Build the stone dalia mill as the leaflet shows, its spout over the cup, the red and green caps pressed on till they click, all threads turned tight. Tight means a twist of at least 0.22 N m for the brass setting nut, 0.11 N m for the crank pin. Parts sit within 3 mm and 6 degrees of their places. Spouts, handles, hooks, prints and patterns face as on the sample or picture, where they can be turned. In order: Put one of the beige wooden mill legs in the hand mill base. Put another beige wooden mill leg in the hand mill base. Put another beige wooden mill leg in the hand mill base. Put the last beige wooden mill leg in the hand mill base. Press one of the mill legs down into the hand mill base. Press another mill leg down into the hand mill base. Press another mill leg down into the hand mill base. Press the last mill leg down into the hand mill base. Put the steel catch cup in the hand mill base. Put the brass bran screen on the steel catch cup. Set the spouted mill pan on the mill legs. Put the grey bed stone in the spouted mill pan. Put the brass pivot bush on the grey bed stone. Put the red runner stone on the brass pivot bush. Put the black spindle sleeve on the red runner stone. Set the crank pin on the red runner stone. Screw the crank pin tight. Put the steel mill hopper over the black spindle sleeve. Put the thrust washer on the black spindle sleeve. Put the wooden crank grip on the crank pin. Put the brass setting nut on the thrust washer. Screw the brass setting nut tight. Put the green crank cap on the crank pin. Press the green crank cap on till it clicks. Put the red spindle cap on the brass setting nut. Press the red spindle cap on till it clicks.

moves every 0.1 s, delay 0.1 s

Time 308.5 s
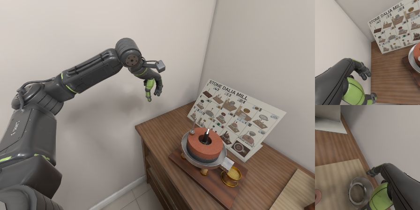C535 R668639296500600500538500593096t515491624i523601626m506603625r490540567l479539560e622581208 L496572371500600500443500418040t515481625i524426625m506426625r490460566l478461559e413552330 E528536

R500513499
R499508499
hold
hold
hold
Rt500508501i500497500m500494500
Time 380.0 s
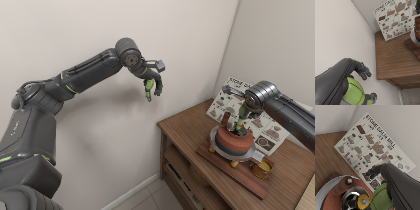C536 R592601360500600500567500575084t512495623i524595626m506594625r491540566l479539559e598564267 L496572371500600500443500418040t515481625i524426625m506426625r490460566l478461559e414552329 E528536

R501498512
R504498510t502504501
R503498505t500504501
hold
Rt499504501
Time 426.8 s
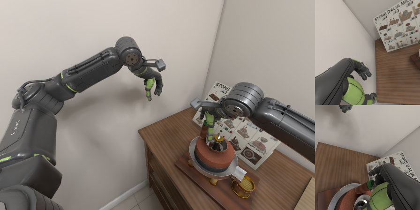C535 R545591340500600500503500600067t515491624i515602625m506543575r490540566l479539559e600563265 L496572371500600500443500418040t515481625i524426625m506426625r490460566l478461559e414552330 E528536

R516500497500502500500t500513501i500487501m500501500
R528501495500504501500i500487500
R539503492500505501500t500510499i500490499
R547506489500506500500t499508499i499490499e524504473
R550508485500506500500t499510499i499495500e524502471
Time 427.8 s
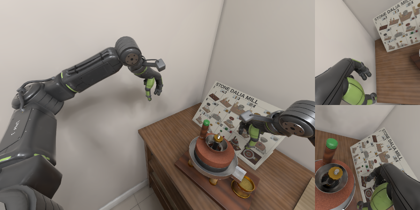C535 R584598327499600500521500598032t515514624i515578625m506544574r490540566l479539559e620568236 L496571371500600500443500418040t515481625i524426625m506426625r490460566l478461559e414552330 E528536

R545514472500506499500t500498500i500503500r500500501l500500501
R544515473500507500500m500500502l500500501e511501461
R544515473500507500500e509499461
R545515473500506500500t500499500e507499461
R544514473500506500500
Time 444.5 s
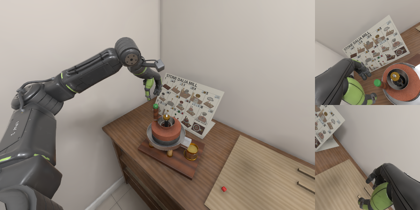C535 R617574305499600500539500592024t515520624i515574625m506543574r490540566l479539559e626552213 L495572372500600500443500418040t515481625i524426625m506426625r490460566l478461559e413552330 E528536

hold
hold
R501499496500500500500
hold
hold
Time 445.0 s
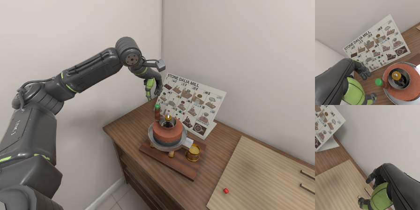C535 R618574304499600500540500592024t515520624i515574625m506543574r490540566l479539559e626552212 L496572371500600500443500418040t515481625i524426625m506426625r490460566l478461559e413552330 E528536

hold
hold
Lt500502500i500497501m500502499
Lt500510501i498487502m499515491
Lt500522501i496480501m499525475
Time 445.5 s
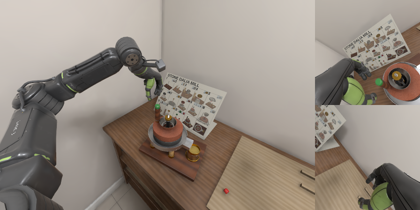C535 R618574304500600500540500592024t515520624i515574625m506543574r490540566l479539559e626552212 L496572371500600500443500418041t515482625i524424626m506428624r490460566l478461559e414552330 E528536

Lt500526499i493475498m500527460
Lt500522497i494481497m502515461
Li495489497m502506478
Lm500500490
Lm500500496
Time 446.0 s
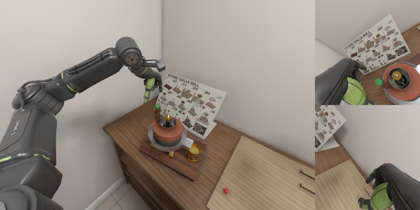C535 R618574304500600500540500592024t515520624i515574625m506543574r490540566l479539559e626552212 L496572371500600500443500418070t515511623i516395624m507457578r490460566l478461559e414552330 E528536

hold
hold
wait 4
L504502495499501499500t500487502i500514502
L509507490499502498500t500484502i500518502
L518514483497504496500t500485501
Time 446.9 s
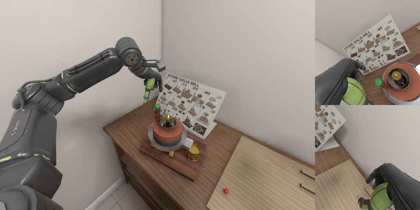C535 R618574304500600500540500592024t515520624i515574625m506543574r490540566l479539559e626552212 L497573370501600499442500418062t515506624i515402625m506457574r490460566l478461559e414553330 E528536

L526521477496506495500t500490500i500511500
L532526473495507494500t500491500i500511500
L534528471494507493500t500489500i500511500
L534528470494507493500t500490500i500504500
L534528470494507493500t500492500i500505500e512514505
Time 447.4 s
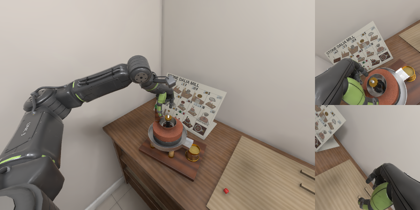C535 R618574304500600500540500592024t515520624i515574625m506543574r490540566l479539559e626552212 L513586356510599490433499426033t515488625i515422626m506457574r490460566l478461559e419560332 E528536

L534528470494507493500t500499499i500506499e516514506
L535528470494508493500t501488498i502519497m500500497r500500498l501500498
L534529469494508493500t500497499i500504499m499500500r499500500l501500500
L535527470494507493500t501484497i502512497m500500498r500500498l500500499
L535529471493507494500t499504501i499491502m500500502r500500501l500500501
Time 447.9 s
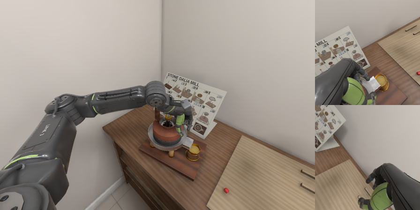C535 R618573304500600500540500592024t515520624i515574625m506543574r490540566l479539559e626552212 L532600339519595476423500436017t516477624i516434624m506457573r490460565l479461559e429569335 E528536

L535529471493507494500l500500501
L534529470493507494500
L534529470493507495500i499496500e528521499
L535529471493508495500
L535528471493508494500
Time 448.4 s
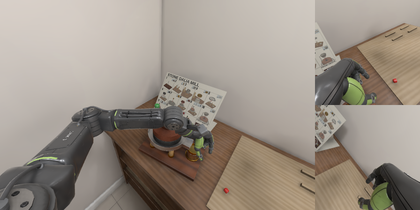C535 R617573304500600500540500592024t515520624i515574625m506543574r490540566l479539559e626552212 L549615325523590462416499446024t515480625i515426626m506457574r490460566l479461559e440579335 E528536

L534529471492507494500
L532529471493506495500
L525530477495505496500
L517529484496504497500
L508524493
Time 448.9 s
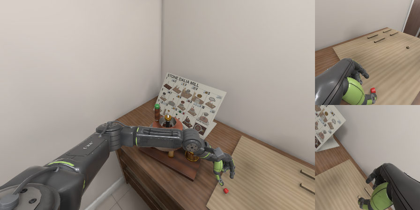C535 R617574304500600500540500592024t515520624i515574625m506543574r490540566l479539559e626552212 L568633308525581447409500458025t515481625i515426625m506457574r490460566l479461560e457595329 E528536

L501517498
L498508499
hold
L499499500
hold
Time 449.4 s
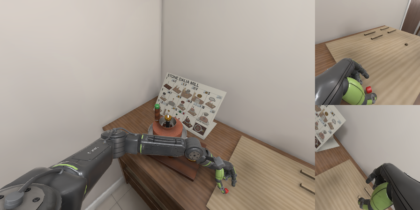C535 R617574304500600500540500592024t515520624i515574625m506543574r490540566l479539559e626552212 L569640307525580446409500459025t515481625i515426625m506457574r490460566l479461560e458597328 E528536

L499500500
L499503500
L499508500500500499500
L499512500e502502498
L499513500
L499511500
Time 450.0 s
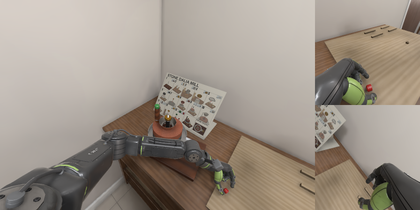C535 R617574304500600500540500592024t515520624i515574625m506543574r490540566l479539559e626552212 L569645308525580446409501459025t515481625i515426625m506457574r490460566l479461560e459598327 E528536

L498511499
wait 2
L499500499
hold
Lt500492500i500506500
Lt500486500i501512500
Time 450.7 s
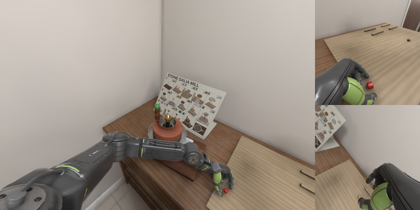C535 R617574304500600500540500592024t515520624i515574625m506543574r490540566l479539559e626552212 L569648308525580446409501459024t515481625i515426625m506457574r490460566l479461560e459600326 E528536

Li501512500
Lt499496499i500503499
Lt499492498i500507498m500500498r500500499l500500499
Lt499487496i501512497m500500497r500500497l501500497
Lt500484495i502514496m500500497
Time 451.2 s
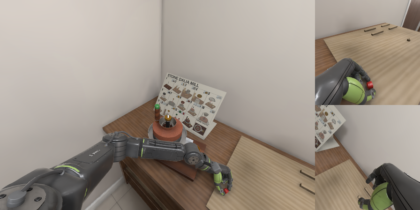C535 R617574304500600500540500592024t515520624i515574625m506543574r490540566l479539559e626552212 L569648308525580446409501459007t516469624i516439624m506457574r490460565l478461559e459600326 E528536

Lt500489497i501509497m500500497r500500497
Lt500494499i501505499m500500497r500500497l501500498
Lt500496499i501503499m500500497l500500498
Lm500500497r500500497l500500498
Lm500500497l500499498
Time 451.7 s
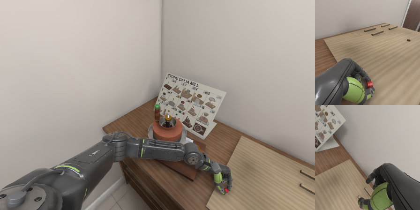C535 R617574304500600500540500592024t515520624i515574625m506543574r490540566l479539559e626552212 L569648308525580446409501459004t516467624i516439625m507456568r490460561l479461555e459600326 E528536

Li500505499m500500497r500499498
L499498499
L499493499
L499486500
L500479500502501500500m500499500r500499499l500499499
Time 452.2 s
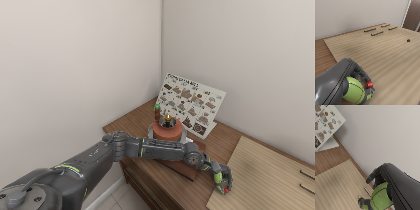C535 R617574304500600500540500592024t515520624i515574625m506543574r490540566l479539559e626552212 L569645307525580446409501459005t516467624i516439625m507456565r490459559l479460553e459599327 E528536

L502476500504502501500
L503482500508506502500
L503491499512509502500
L503495498515510502500
L503496498516510502500
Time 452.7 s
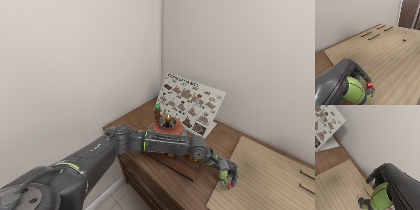C535 R617574304500600500540500592024t515520624i515574625m506543574r490540566l479539559e626552212 L571639308518589458405505470005t516467624i516439625m507456565r490459558l478459553e463593329 E528536

L503496498516510503500
L503497498515510503500
L503497499515510502500
L503498498515510502500
L503498498515510503500
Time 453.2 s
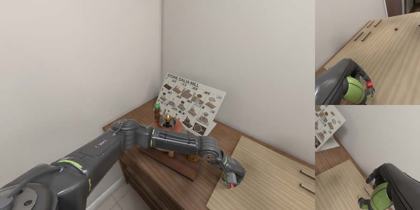C535 R617574304500600500540500592024t515520624i515574625m506543574r490540566l479539559e626552212 L573638308508598483401507490005t516467624i516439625m507456565r490458558l478459553e470587331 E528536

L503498498515510503500
L504498499516510502500e515487501
L503498498515510502500
L503499498515510501500
L503499498515510500500
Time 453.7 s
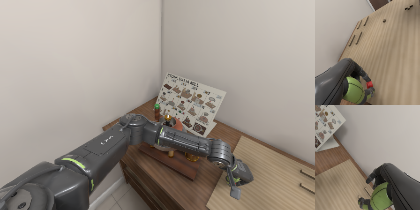C535 R617574304500600500540500592024t515520624i515574625m506543574r490540566l479539559e625552212 L575637308504600508400503508005t516467624i516439625m507456565r490458558l478459553e476582331 E528536

L502499498515510498500
L501499497515510495500
L501499498514510494500
L501499498514510494500
L501499499514510494500
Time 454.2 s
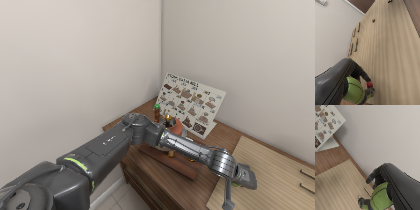C535 R617574304500600500540500592024t515520624i515574625m506543574r490540566l479539559e625552212 L577637309516592536405505530005t516467624i516439625m507456565r490458558l478459553e478581330 E528536

L501500498514510494500
L501501499515510495500
L501500499515510494500
L501501499514510494500
L500502499514510495500e497502500
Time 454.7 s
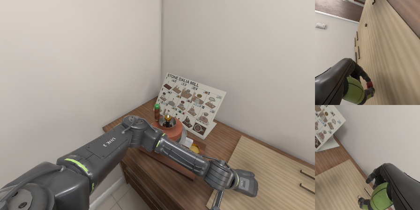C535 R617574304500600500540500592024t515520624i515574625m506543574r490540566l479539559e625552212 L579637309532579552412505546005t516467624i516439625m507456565r490458558l478459553e476583330 E528536

L500501499514510494500
L500502500514510494500
L500509499511508496500
L501514500508505497500
L501515500504503498500
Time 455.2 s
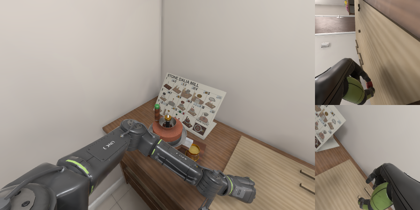C535 R617574304500600500540500592024t515520624i515574625m506543574r490540566l479539559e626552212 L581641309549560563421500562005t516467624i516439625m507456565r490458558l478459553e474589329 E528536

L500513499
L499507499
hold
hold
L498499500
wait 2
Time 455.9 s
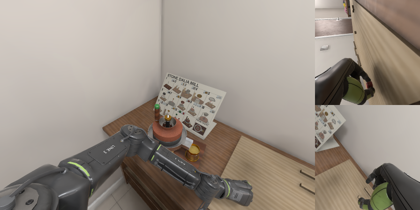C535 R617574304500600500540500592024t515520624i515574625m506543574r490540566l479539559e626552212 L581645309550560563422500563005t516467624i516439625m507456565r490458558l478459553e473592327 E528536

L498499501
hold
hold
hold
L499501499500500499500
L499504499
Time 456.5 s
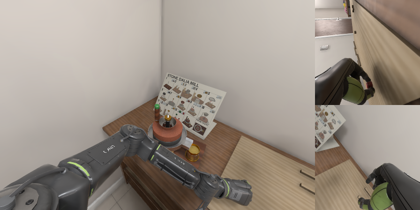C535 R617574304500600500540500592024t515520624i515574625m506543574r490540566l479539559e626552212 L581645310550560563422500563005t516467624i516439625m507456565r490458558l478459553e473593327 E528536

L498506500499500498500
L498506500498500497500
L498506500
L499505500499500498500
hold
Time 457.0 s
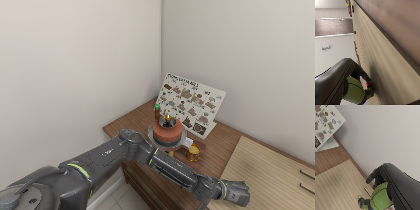C535 R617574304500600500540500592024t515520624i515574625m506543574r490540566l479539559e626552212 L581648310552559561422504562005t515467624i516439625m507456565r490458558l478459553e471596326 E528536

Lt504494499i501507498m500500499r499499499
L499501500t505492498i501509497l500500499
Lt505491498i501510497m500500498r500499498
Lt504492499i501507498
Lt501497500i500502500m500500501r500500501
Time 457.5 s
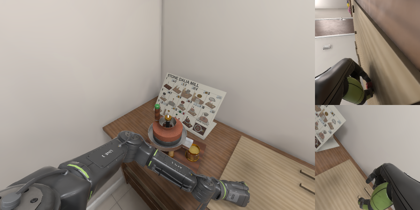C535 R617574304500600500540500592024t515520624i515574625m506543574r490540566l479539559e626552212 L581649310553559561422505562005t514468624i516441625m507456564r490458557l478459552e471598325 E528536

Lt500501500i500498500m500500501l500500501
Lt500504500i500496500
Lt501506500i500495500
Lt502513500i500486500m500501504r500502503l501502502
Lt502515500i499483501m500501505r500501504l500501503
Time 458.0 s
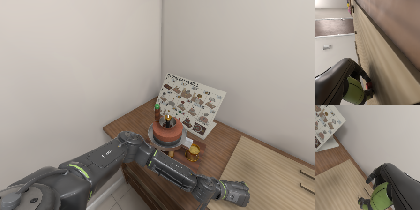C535 R617574304500600500540500592024t515520624i515574625m506543574r490540566l479539559e626552212 L581649310553559561422505563009t513471624i516438624m507456565r490458558l478459553e471598325 E528536

Lt503514500i499484500m500500504r500500504l500501502
Lt504511500i500494500m499500506r500500504l500500502
Lt505508500i500502500r500500502
Lr500500502l501500502
Lt506505501r500500502
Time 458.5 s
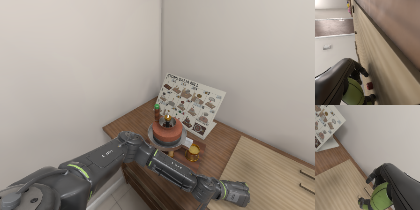C535 R617574304499600500540500592024t515520624i515574625m506543574r490540566l479539559e625552212 L581649309553559561422505563029t513483623i515422625m506457573r490459564l478460556e470598325 E528536

Li500502500m500500501l500500502
Ll500500502
Lt507503501r500501501
Lt507508501i500495500
Lt507509501
L497500501t507509501i500496500l501501501
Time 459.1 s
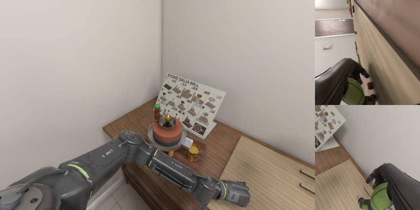C535 R617574304500600500540500592024t515520624i515574625m506543574r490540566l479539559e626552212 L581648309553559561422505563030t514484624i515422625m506457574r490460566l478460559e471597325 E528536

L497500501t508509501
L497499501
L497494501
L497489501499499500500
L499485500496498502500t503502500
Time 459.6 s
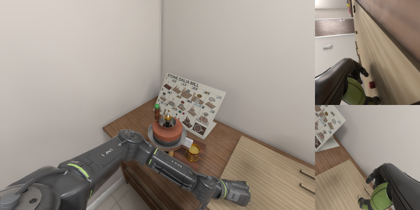C535 R617574304500600500540500592024t515520624i515574625m506543574r490540566l479539559e625552212 L581646310553559561422505562039t521492625i515421625m506457574r490460566l479461560e470596326 E528536

L500484500493496504500t496495500
L501488500490494505500t494494499
L501493501487492507500t495494499e513481505
L501495502486492508500e514478505
L500496502486492508500t499499500e513480504
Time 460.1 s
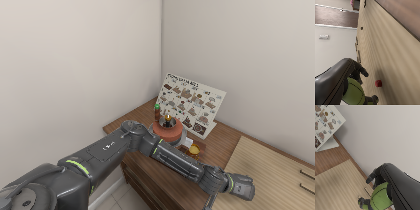C535 R617574304500600500540500592024t515520624i515574625m506543574r490540566l479539559e626552212 L581642310539576553415507552032t516486624i515421625m506457574r490460566l479461560e476586329 E528536

L500497502485492508500
L500497502485492508500
L501496502486492508500
L500497502486491508500
L500497502485492508500
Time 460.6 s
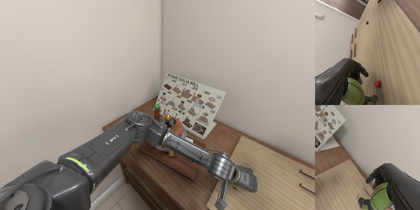C535 R617574304500600500540500592024t515520624i515574625m506543574r490540566l479539559e625552212 L581641310518592535407505536032t515486624i515421625m506457574r490460566l479461560e481578330 E528536

L500497502485492507500
L500497502485492505500
L500497502484492503500
L500497503484492502500
L499499503484492502500e501503499
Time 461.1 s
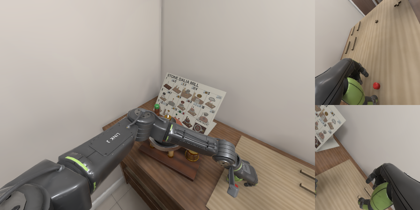C535 R617574304500600500540500592024t515520624i515574625m506543574r490540566l479539559e625552212 L581641311507599511403504523032t515486624i515421625m506457574r490460566l479461560e483575330 E528536

L499499502483492502500
L499499502483492502500
L498499502484492503500
L498499503484492503500
L498499502484492502500
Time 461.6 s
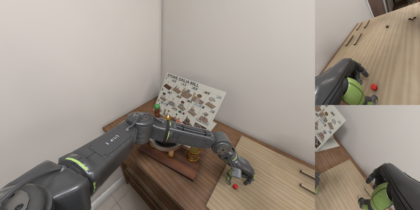C535 R617574304500600500540500592024t515520624i515574625m506543574r490540566l479539559e625552212 L581641311501598478400503505032t515486624i515421625m506457574r490460566l479461560e482580329 E528536

L499500502485492502500
L499502502489494502500
L499504501493496501500
hold
L498500499499499500500
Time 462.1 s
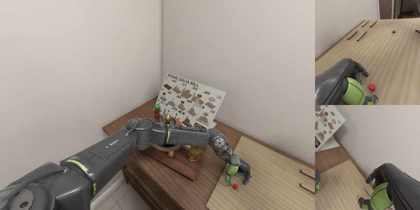C535 R617574304500600500540500592024t515520624i515574625m506543574r490540566l479539559e625552212 L581642311501592461400500496032t515486624i515421625m506457574r490460566l479461560e481585327 E528536

hold
hold
L500504499500501499500t500494500i500506500
L500509498501502499500t500488500i500512500
L499511498501501499500i500512500
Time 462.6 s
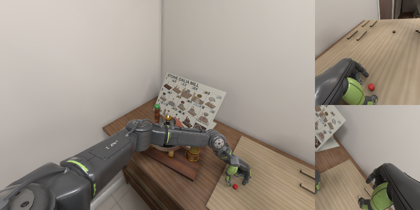C535 R617574304500600500540500592024t515520624i515574625m506543574r490540566l479539559e625552212 L581644311501592461400500497025t515481624i515426625m506457574r490460566l479461560e482586327 E528536

L499510499t500490500i500512500
L499507500t499490500i500510500
Lt500492500i500505500
L498500500t499496500i500504500
Lt499499500
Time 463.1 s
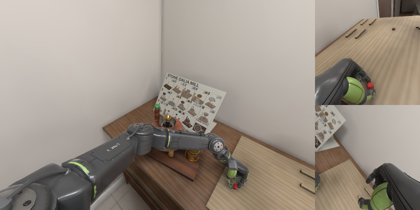C535 R617574304500600500540500592024t515520624i515574625m506543574r490540566l479539559e626552212 L582648311502592461400501497007t516470625i515438626m506457574r490460566l479461560e482588326 E528536

Lt500495498i501506498m500500499r500500499l500500499
L499500499t500490497i502511497m500500497r500500497l500500498
Lt500486495i502513495l501500497
Lm500500497r500500497
L499498499t501485496i502512496m500500497r500500497l501499497
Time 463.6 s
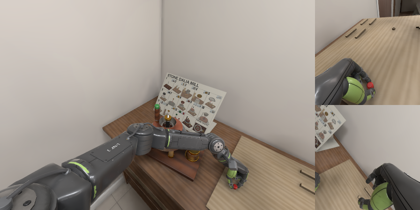C535 R617574304500600500540500592024t515520624i515574625m506543574r490540566l479539559e626552212 L582648311502592461400501497005t516469624i516442625m506457572r490460564l479461557e482588326 E528536

L499493499m500500497r500500497
L498485501t501487497i502510497m500500497r500500497l500500498e499490505
L493473505t500493498i501507498m500500497r500500497l500500498e493483510
R498498499 L486465509500498500500t500495498i500506498m500500497l500500498e485480514
L475465517499497500500m500500497r500499498l500499499e474481516
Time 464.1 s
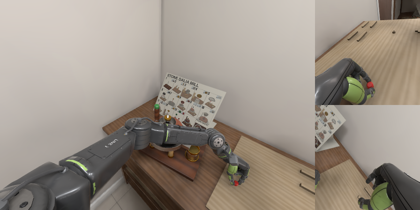C535 R617574304499600500540500592024t515520624i515574625m506543574r490540566l479539559e625552212 L580640312502592462400501496005t516469624i516440625m506456567r490460560l479460554e480584328 E528536

L467468524499496500500m500499498l500499499
L463470527500495500500t501491498i501508498
L463470527500495500500t501489497i501509497m500499498r500499499l500499499
L462470527500495500500t501488497i502511497l500499499
L463470527500495500500t501487497i502512496r499499499l500499499e464484506
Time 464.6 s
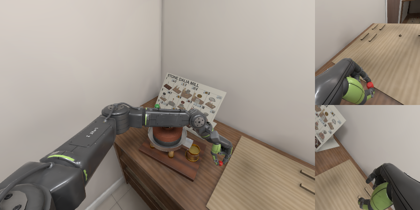C535 R617574304500600500540500592024t515520624i515574625m506543574r490540566l479539559e626552211 L561622328506592462401501486006t516469624i516441625m506455564r490459558l478459552e458573337 E528536

L463471527500495500500t501486496i502514495m500500499r499499499e465483504
L463471527499495500500t501489497i502512496
L463471527499495500500t501494499i501507498r500499499l500500499
L463471528500495501500t501496499i501505499m500500501r500499500l501500500
L463471527500495501500m500501502r500500501l501501501
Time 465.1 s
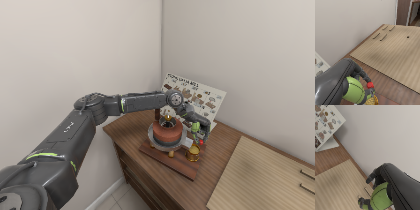C535 R618574304499600500540500592024t515520624i515574625m506543574r490540566l479539559e626552211 L544608341510592462403501478006t516469624i516441625m506455563r490458557l478458551e443567338 E528536

L463470527500495500500t500495499i500504499m500501503r500500502l501501502e474487496
L463470527500496500500t500496499m500501503r500501502l500501502e475485495
L463471527500496500500l500501502
L463471527500495500500m500500502r500500502
L464472527500495500500r500500501
